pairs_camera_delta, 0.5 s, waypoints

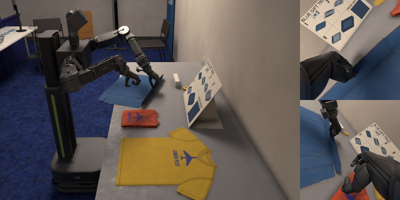R -104 -80 1575, -1 89 46, 93 -16 33, 20, tips 13 17 90, 14 62 91, 5 37 63, -8 34 56, -18 33 50. L 25 -96 1826, -1 89 46, -93 -18 32, 0, tips 13 -34 104, 17 -44 105, 7 -43 104, -10 -43 103, -23 -50 91. Base. Camera 808, 1 -89 -46

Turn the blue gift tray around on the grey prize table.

R: position x=+0 y=+0 z=+0 grip=+1 thumb thumb_x=+0 thumb_y=+0 thumb_z=+0 index index_x=-1 index_y=-1 index_z=+0 middle middle_x=+0 middle_y=+0 middle_z=+0 ring ring_x=+0 ring_y=+0 ring_z=+0 little little_x=+0 little_y=-1 little_z=+0 | L: position x=+30 y=-16 z=+32 rotation rx=+0.0 ry=-13.1 rz=-7.0 thumb thumb_x=-1 thumb_y=-25 thumb_z=-13 index index_x=-1 index_y=+13 index_z=-7 middle middle_x=-3 middle_y=+10 middle_z=-6 ring ring_x=+1 ring_y=+5 ring_z=-2 little little_x=+0 little_y=+0 little_z=+0 | base forward=+0 left=+0 turn_left=+0.0
